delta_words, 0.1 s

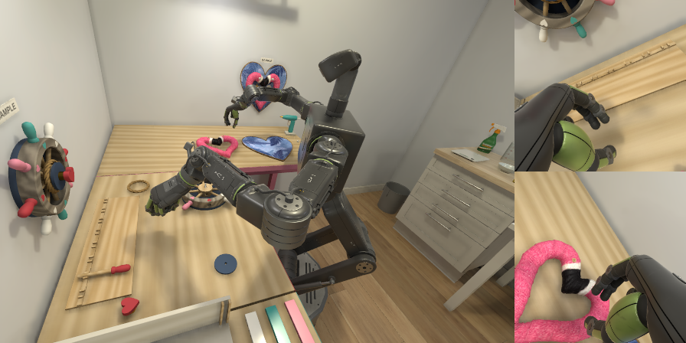R -76 461 1210, 1 100 0, -77 0 64, 28, tips 15 26 124, 23 69 125, 7 69 125, -10 41 66, -21 39 60. L -211 510 545, -9 98 17, 88 0 48, 29, tips 15 -25 124, 24 -69 126, 6 -69 125, -10 -41 66, -21 -39 60. Base. Camera 609, 8 52 85, 99 -15 0

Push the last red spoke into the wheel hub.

R right 0t499499501i500500500m500501499l499500499 L left 13 down 1 near 33 tipnear 1 ccw 17t500500500i500500500m500500500r500500499l500500500 B500500500
